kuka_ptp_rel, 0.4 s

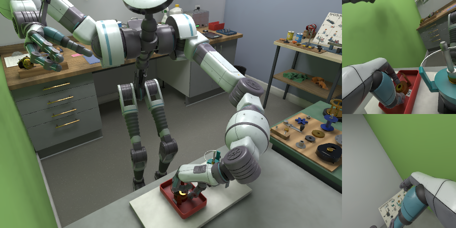R joints 56 140 -25 135 -54 -13 -109, 595 -349 518, 57 73 -38, 82 -54 19, 119, tips 21 -14 152, 30 130 154, 6 130 155. L joints 102 16 -72 61 118 -84 -83, 772 -90 51, -13 -20 -97, 53 81 -24, 15, tips 21 -34 153, 23 -84 154, 9 -54 91. Torso joints 379. Base. Camera 1271 -335 735, -78 31 -54, 37 93 0

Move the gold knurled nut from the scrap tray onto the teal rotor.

R: PTP_REL {A1 -0.17, A2 0.01, A3 0.09, A4 -0.07, A5 0.04, A6 -0.05, A7 -0.01}
L: PTP_REL {A1 1.68, A2 0.23, A3 -1.97, A4 2.49, A5 -3.78, A6 0.95, A7 2.76}
L: GRIP(0.0)
L: SET_thumb({thumb_x -0.5, thumb_y -3.9, thumb_z -1.1})
L: SET_index({index_x 0.7, index_y 4.5, index_z -0.8})
L: SET_middle({middle_x 0.1, middle_y -0.2, middle_z -4.6})
